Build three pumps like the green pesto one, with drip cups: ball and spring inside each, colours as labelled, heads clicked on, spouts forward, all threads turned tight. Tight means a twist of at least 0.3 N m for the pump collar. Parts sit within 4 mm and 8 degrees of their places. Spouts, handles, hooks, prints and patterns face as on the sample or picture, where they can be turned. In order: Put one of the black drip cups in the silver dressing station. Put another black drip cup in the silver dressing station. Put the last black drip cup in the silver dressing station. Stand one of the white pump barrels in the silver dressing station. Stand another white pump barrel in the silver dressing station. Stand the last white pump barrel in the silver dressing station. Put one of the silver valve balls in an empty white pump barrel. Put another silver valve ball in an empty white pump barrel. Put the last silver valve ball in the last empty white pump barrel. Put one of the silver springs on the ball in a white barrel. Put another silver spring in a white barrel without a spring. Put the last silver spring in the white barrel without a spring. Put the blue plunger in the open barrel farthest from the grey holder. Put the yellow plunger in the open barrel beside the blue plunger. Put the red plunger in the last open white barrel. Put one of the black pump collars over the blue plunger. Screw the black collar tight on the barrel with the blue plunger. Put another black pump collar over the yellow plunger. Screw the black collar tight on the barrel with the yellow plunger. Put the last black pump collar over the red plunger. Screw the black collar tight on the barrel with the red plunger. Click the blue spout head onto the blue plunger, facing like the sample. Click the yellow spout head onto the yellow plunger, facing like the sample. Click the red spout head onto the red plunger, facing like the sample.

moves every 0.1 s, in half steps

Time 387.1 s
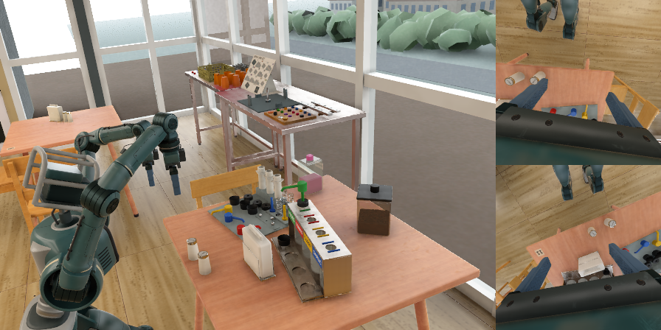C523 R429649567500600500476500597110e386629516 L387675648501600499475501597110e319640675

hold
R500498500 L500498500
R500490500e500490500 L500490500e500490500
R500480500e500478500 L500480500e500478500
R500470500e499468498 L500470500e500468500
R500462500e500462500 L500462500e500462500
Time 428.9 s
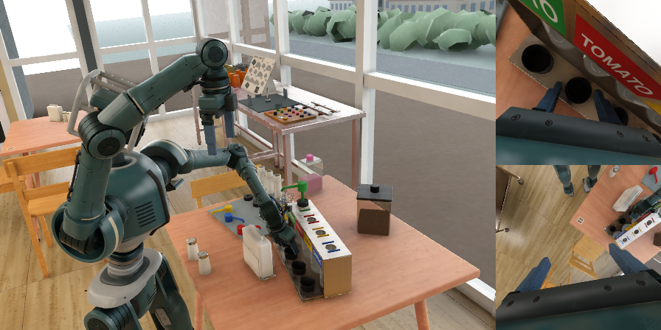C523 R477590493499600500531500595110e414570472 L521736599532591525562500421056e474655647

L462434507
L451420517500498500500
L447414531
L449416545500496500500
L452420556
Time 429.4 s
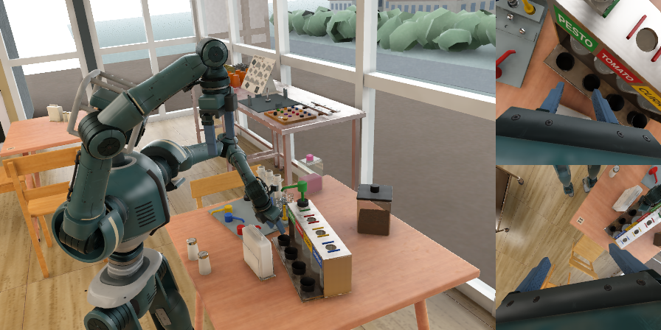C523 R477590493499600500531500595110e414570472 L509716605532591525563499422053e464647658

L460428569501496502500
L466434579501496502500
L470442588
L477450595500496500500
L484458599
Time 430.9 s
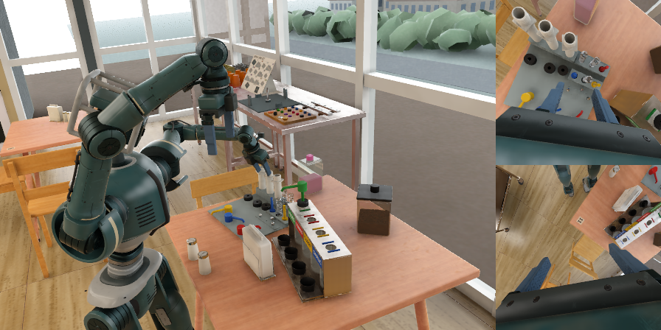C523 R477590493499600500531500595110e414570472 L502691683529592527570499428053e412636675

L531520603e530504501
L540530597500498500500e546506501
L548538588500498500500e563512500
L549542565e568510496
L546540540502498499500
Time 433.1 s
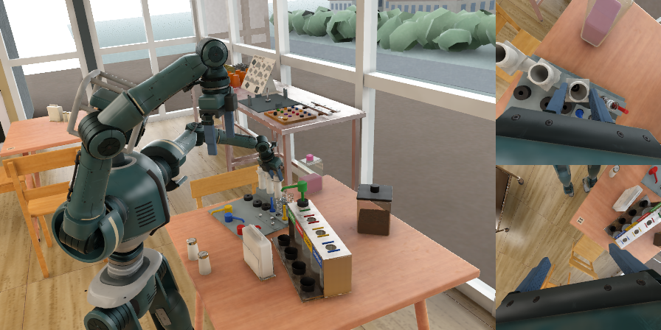C523 R477590493499600500531500595110e414570472 L517712709529591529572499431041e433638673

L500500500500500500491
hold
hold
hold
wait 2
L500482500
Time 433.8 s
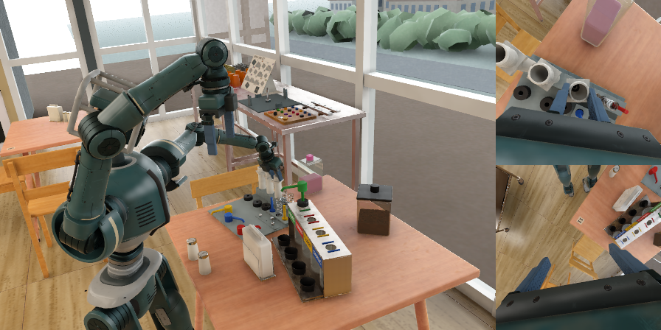C523 R477590493499600500531500595110e414570472 L517712709529591529572499431034e433638673

L501464502
L501448502
L502440499
L510436499
L520434496500502500500
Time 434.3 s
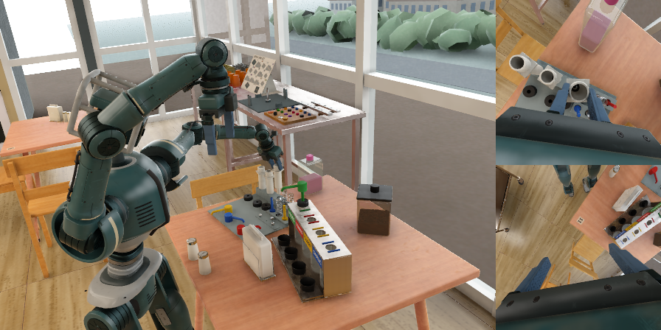C523 R477590493499600500531500595110e414570472 L518698709529591529572499430034e431638673

L533426486500506500500
L541414471500510500500
L547414454500512500500
L549420441500512500500
L550430430502514499500
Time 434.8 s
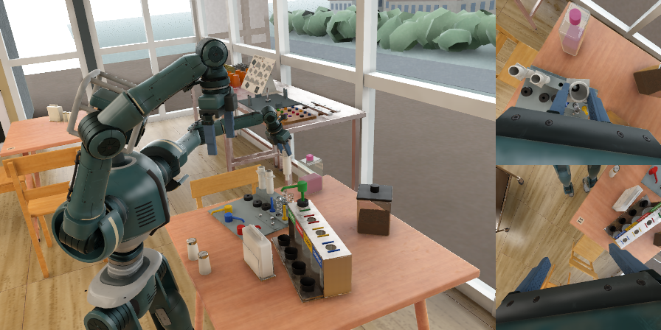C523 R477590493499600500531500595110e414570472 L530676698531592525565499424034e438637672

L549440422502514499500
L547448415500514500500
L546454411500514500500
L545458407500514500500
L544464403500514500500
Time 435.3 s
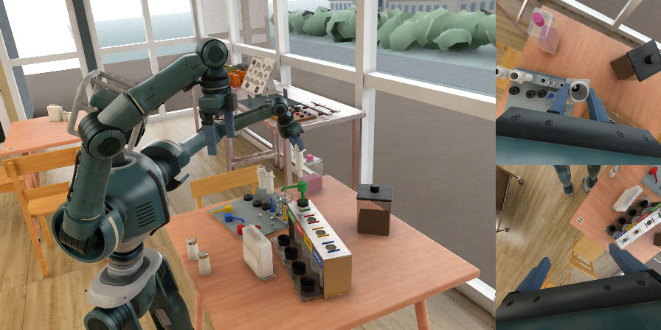C523 R477590493499600500531500595110e414570472 L542664675534592521554499416034e451637667

L541470402500514500500e548488473
L541474400500514500500e549486470
L538478398500514500500e547488469
L537482397500514500500e548488465
L536484397500514500500
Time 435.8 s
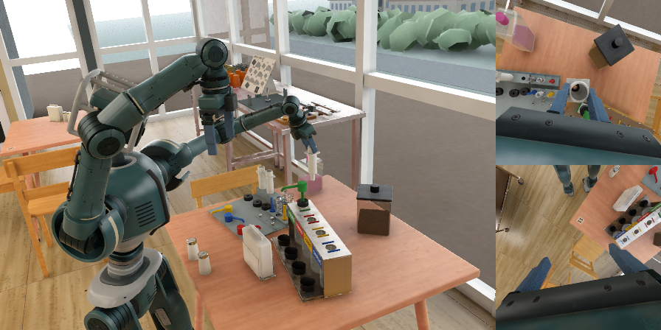C523 R477590493499600500531500595110e414569472 L552658648536592517543500410034e463634659

L533486396498514501500
L532490394498514501500
L530492393500514500500
L528494393500514500500
L526498392499514498500
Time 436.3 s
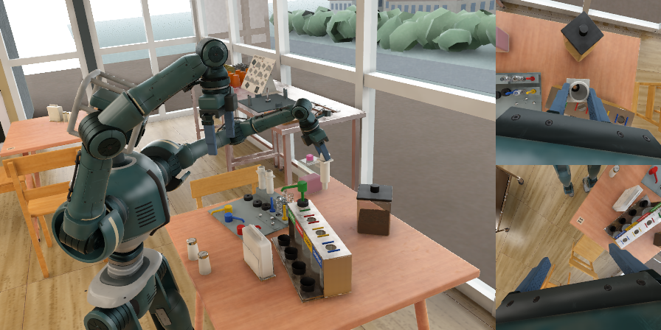C523 R477590493499600500531500595110e414570472 L561655620538592512531499405034e476631646

L523502391499514498500
L519504392500514500500
L517508390500514500500e536490441
L515510391500514500500
L509512391498514501500
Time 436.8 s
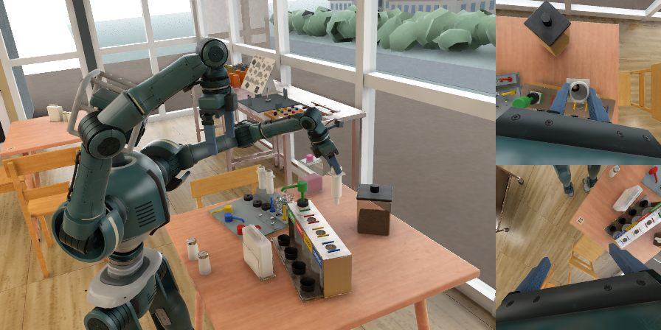C523 R477590493499600500531500595110e414570472 L565657591539592507519499402034e486630631

L504518390498514501500
L496524392500514500500
L489530395500514500500
L474538401499514498500
L462542411499512498500e510514472
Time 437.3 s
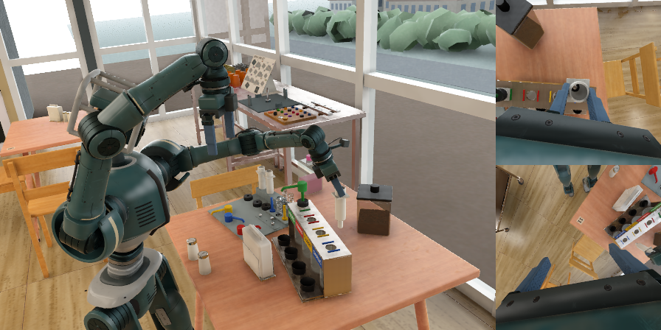C523 R477590493499600500531500595110e414570472 L562665563540592502506499400034e491633617

L455544434500508500500e505514488
Re500502500 L454540458e501514502
L464528479498502501500
L481514491
L493504498
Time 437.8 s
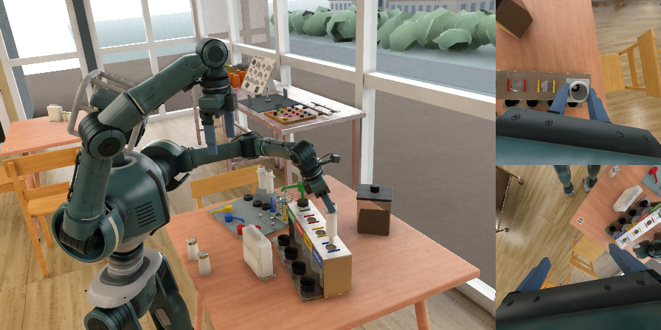C523 R477590493499600500531500595110e414570472 L553672555540592500504499400034e492636617

hold
hold
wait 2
L498510501502500499500
L498524499
L498540501
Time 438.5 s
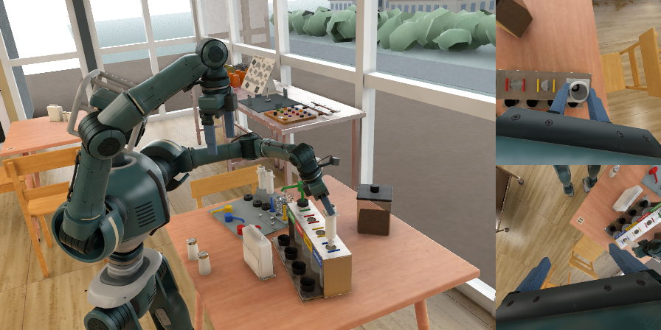C523 R477590493499600500531500595110e414570472 L553675555540592501503500400034e492637617

L500544500
L500538500
L500530500
L500524500
L500520500
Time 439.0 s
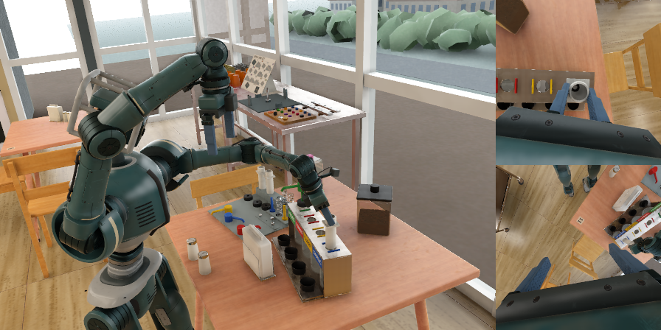C523 R477590493499600500531500595110e414570472 L553684555540592501503500400034e491641617

L500512500
hold
hold
hold
L500516500
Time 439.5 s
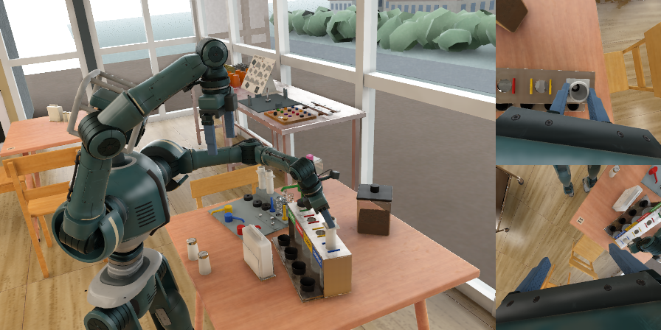C523 R477590493499600500531500595110e414570472 L553686555540592501503499400034e491642617

L500536500
L500560500
L500572500
L498568499
L499552498
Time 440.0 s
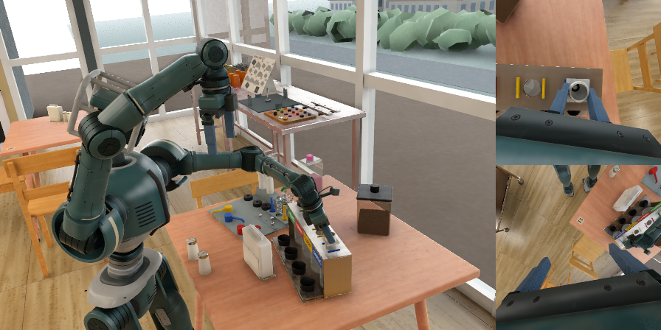C523 R477590493499600500531500595110e414570472 L553702555540592501504500400034e491649617

L499532498
L500518500
L500508500
L501506502
hold
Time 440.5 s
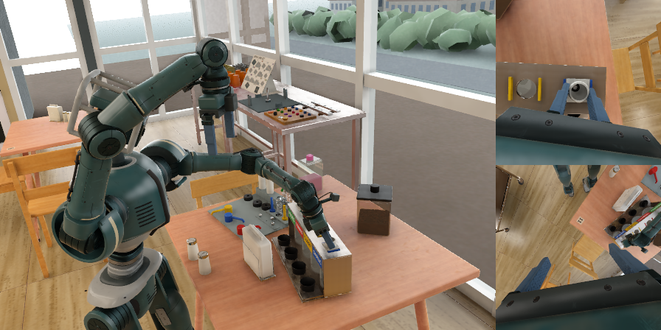C523 R477590493499600500531500595110e414570472 L553706555540592501503500400034e491651617

L500504500
hold
hold
L500502500500500500513
hold
hold
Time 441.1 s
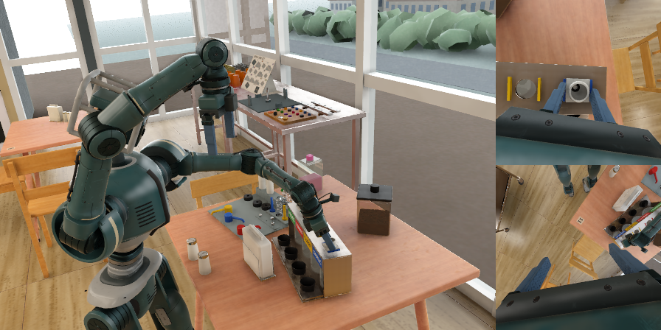C523 R477590493499600500531500595110e414570472 L553706555540592501503500400047e490651617

hold
L500496500
L500484500
L501464502500500500506
L499436509e502464512
L494416523500498500500
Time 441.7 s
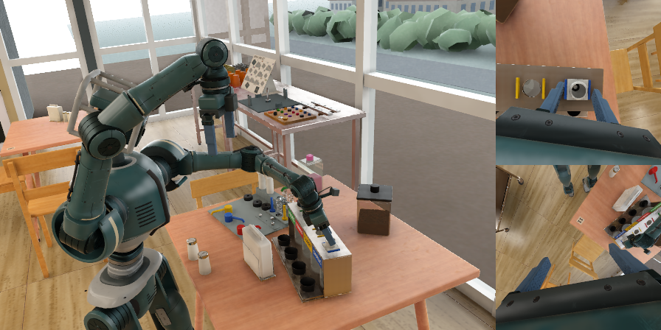C523 R477590493499600500531500595110e414570472 L553699555540592501504500400053e491648618

L487414548501496498500
L482426570501492496500
L479442588501490496500
L477454597501490496500
L475466602501490496500
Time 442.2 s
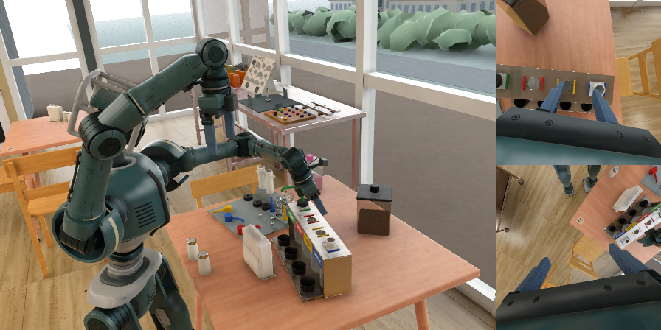C523 R477590493499600500531500595110e414570472 L548681574543590504510500401053e485640635

L473472602500490494500
L471478605500490494500
L472484607503490495500
L474490606503490495500
L474492606501490496500
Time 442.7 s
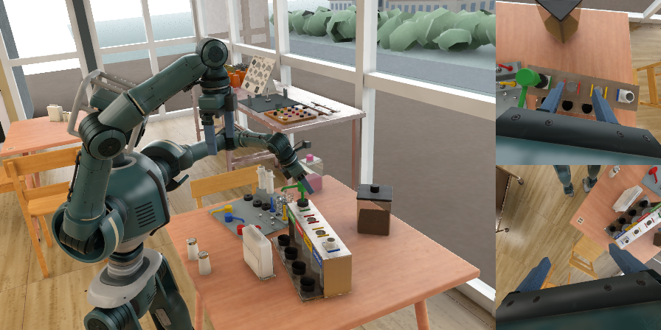C523 R477590493499600500531500595110e414570472 L541675602548587509519500402053e468639655

L472494607501490496500
L472496607501490496500
L472500607503490495500
L474502606503490495500
L474504606503490495500
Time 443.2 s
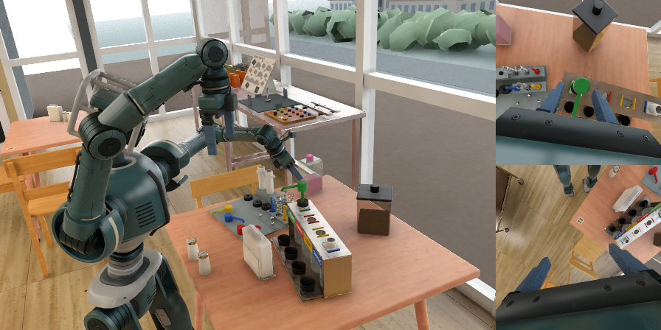C523 R477590493499600500531500595110e414570472 L533674630551585514528500404053e447638668

L472506607501490496500
L472508607501490496500
L472510607503490495500e424496519
L472512607503490495500e429500513
L474512606502490493500e431498508
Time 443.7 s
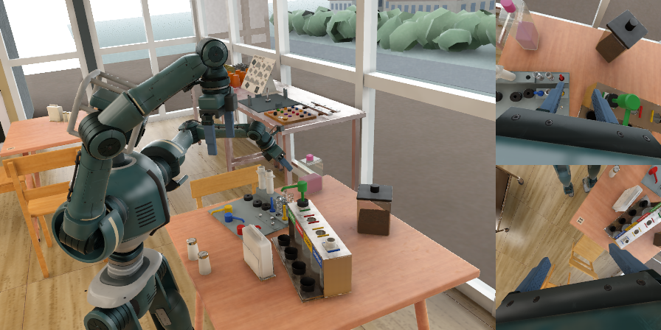C523 R477590493499600500531500595110e414570472 L526676659553582520536500407053e427637674

L473516604502490493500e437494505
L471518605503490495500e444496502
L471520605503490495500e456500501
L473522604503490495500e462502499
L473526604503490495500e470500499
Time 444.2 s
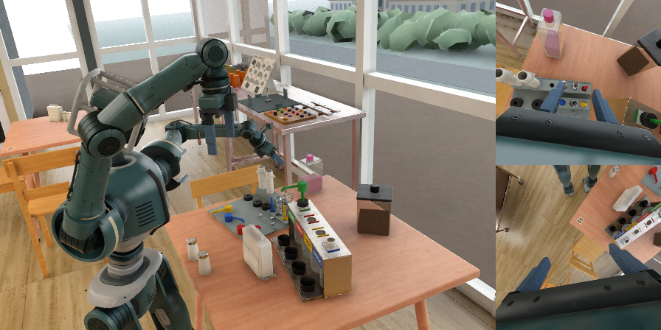C523 R477590493499600500531500595110e414569472 L518681687556579527545499410053e413636675

L473530604503492495500e477502499
L475534602503490495500e483504499
L474538600503490495500e489506499
L475546596503490495500e498508501
L476554587503492495500e507510502
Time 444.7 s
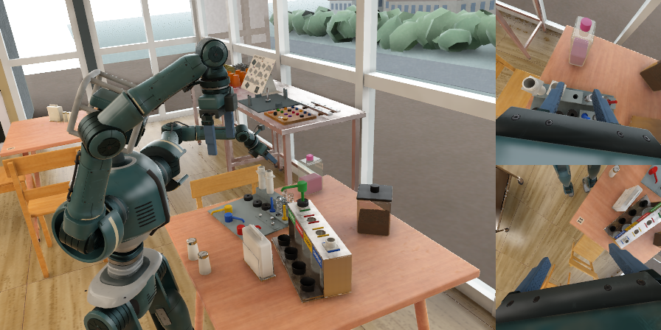C523 R477590493499600500531500595110e414570472 L511691714556575534552499415053e409637674

L482558566e513508502
L488556543502498499500e516508504
L494540523e514508498
L498522507
L500508500
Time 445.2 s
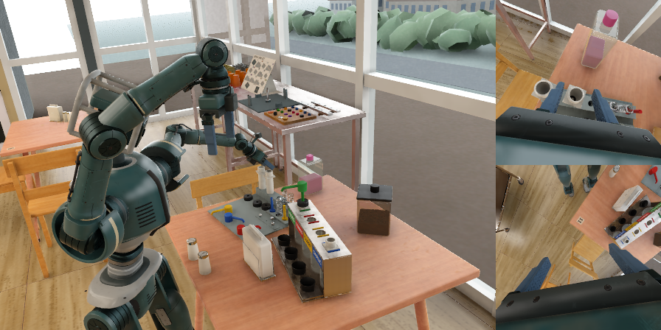C523 R477590493499600500531500595110e414570472 L508703724557574536554499416053e412639675

hold
L500500500
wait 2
L500508500
L500518500
L500528500499498502500
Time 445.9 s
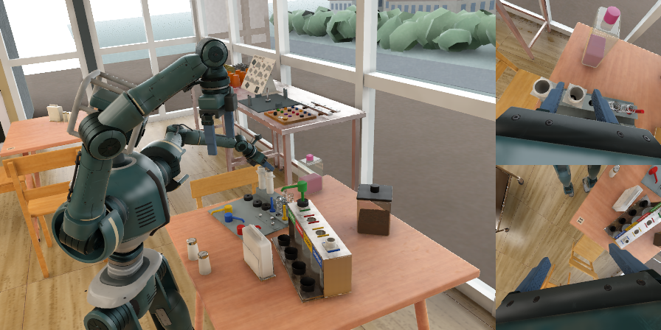C523 R477590493499600500531500595110e414570472 L508705724556574536554500416053e413639675

L500534500499498502488
L500530500500500500500
L500522500
L500514500
L500508500
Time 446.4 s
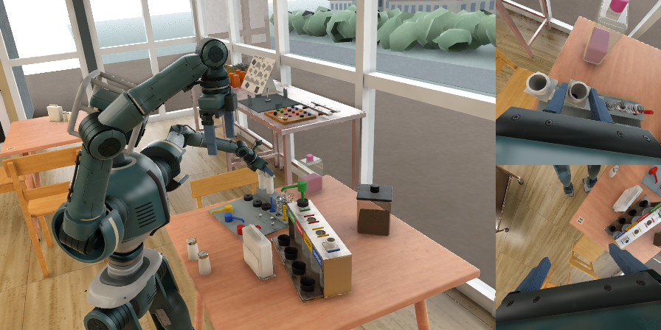C523 R477590493499600500531500595110e414570472 L508711724556575536554500416041e416640675

hold
hold
L500500500500500500491
hold
hold
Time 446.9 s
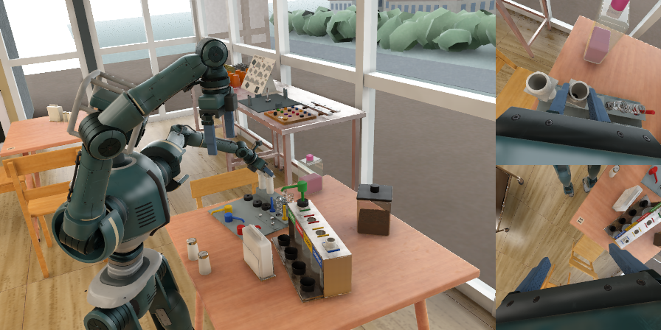C523 R477590493499600500531500595110e414570472 L508712725556575536554500416034e416640675

hold
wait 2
L500482500
L500464500
L500450500
L502442499e480498498
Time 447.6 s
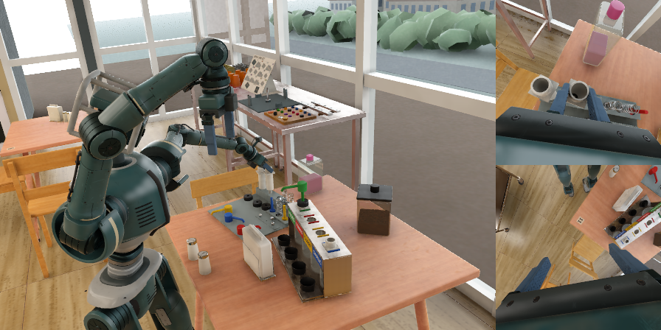C523 R477590493499600500531500595110e414570472 L508706724556575536554500416034e414639675

L510442499
L524442497
L538434482500502500500
L550424464
L555426446500502500500
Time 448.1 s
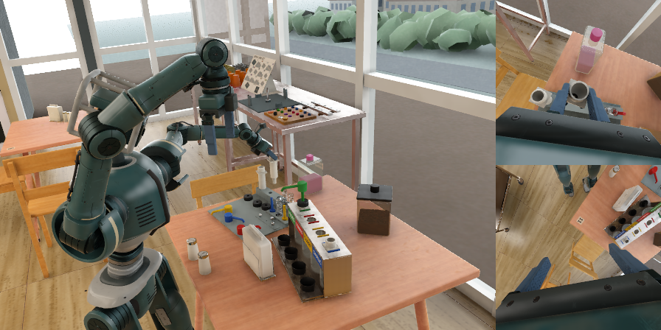C523 R477590493499600500531500595110e414570472 L516688721556575535554499416034e415637675

L555432435500504500500
L556442424
L553448419502504499500e535504500
L551456413e539506497
L550458410500504500500
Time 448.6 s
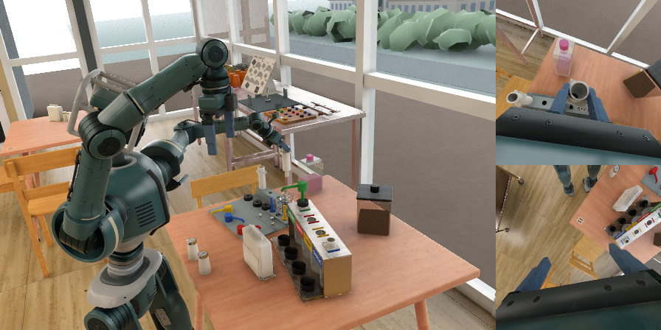C523 R477590493499600500531500595110e414570472 L530673701557575534551500414034e424637674

L549464406500504500500
L546468404500504500500
L543472401500504500500
L541476402500504500500
L541478400500504500500
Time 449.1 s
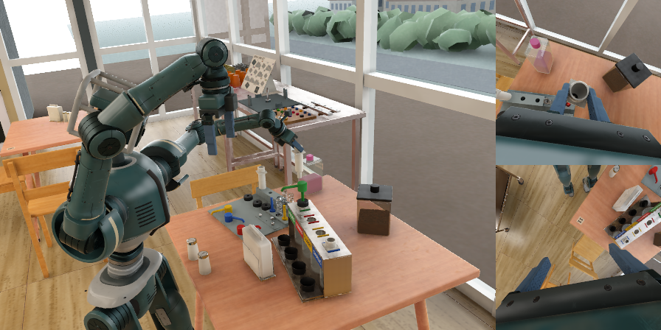C523 R477590493499600500531500595110e414570472 L542665675558575532548500412034e438637672

L540480398
L537482397499504498500
L536484397499504498500
L533486396500504500500
L532490394500504500500e565496459
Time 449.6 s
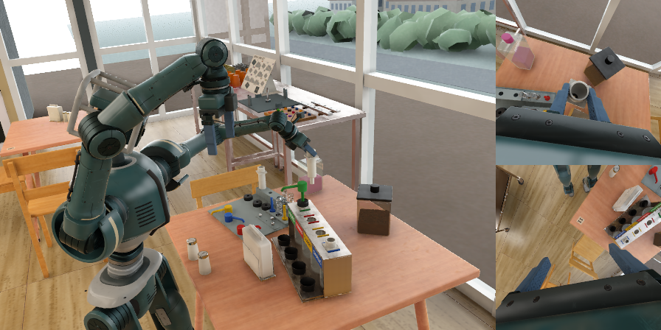C523 R477590493499600500531500595110e414570472 L551661650559575530545500411034e455638665

L530492393500504500500e564490455
L526494394500504500500
L522498393500504500500
L519502392498504501500
L515506391498504501500
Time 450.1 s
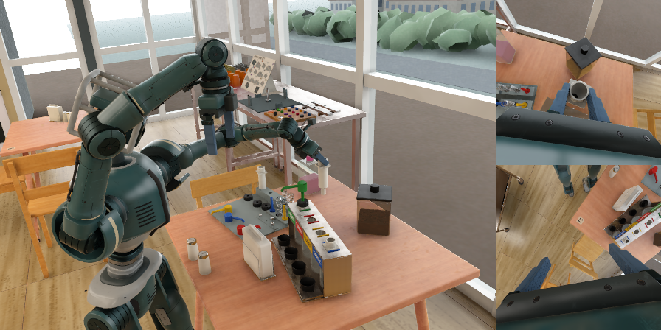C523 R477590493499600500531500595110e414570472 L558660619560575528542500409034e471636652

L510508390500504500500
L502514391500504500500
L492520392500504500500
L479528398500504500500
L466536408500504500500
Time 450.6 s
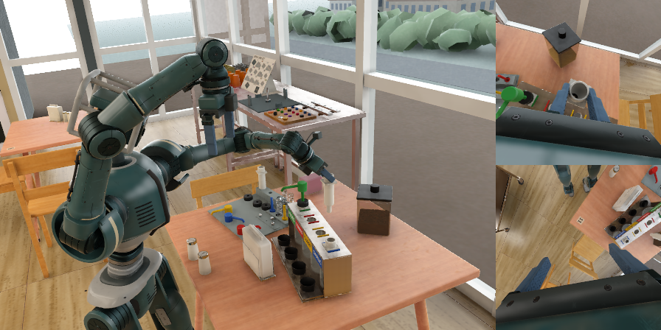C523 R477590493499600500531500595110e414570472 L558664590561575526539500408034e483638637

L456538430e515508474
L454538453
L466526477
L481516491
L493504498
